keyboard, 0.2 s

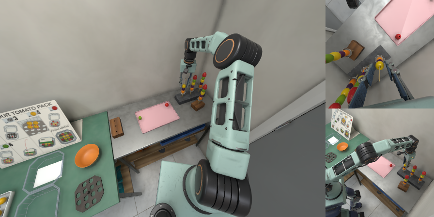R 163 541 647, 1 100 0, -100 1 5, 39. Camera 716, 0 79 61, 100 0 0

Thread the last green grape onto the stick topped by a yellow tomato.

> r3
